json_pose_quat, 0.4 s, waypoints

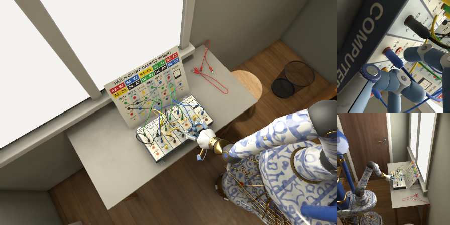R 483 321 71, 75 9 -66, 65 9 75, 32, tips 0 28 102, 18 13 141, -19 12 140. Base. Camera 324 579 995, 30 -22 -93, -57 -82 1
{"arm": {"position": [0.483, 0.321, 0.071], "rotation": [0.277, 0.601, 0.684, 0.307], "gripper": 0.032, "thumb": [0.000, 0.028, 0.102], "index": [0.018, 0.013, 0.141], "middle": [-0.019, 0.012, 0.140]}, "base": [0.000, 0.000, 0.000]}

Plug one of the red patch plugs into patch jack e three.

{"arm": {"position": [0.482, 0.320, 0.071], "rotation": [0.276, 0.601, 0.685, 0.307], "gripper": 0.026, "index": [0.015, 0.010, 0.146], "middle": [-0.015, 0.009, 0.146]}}
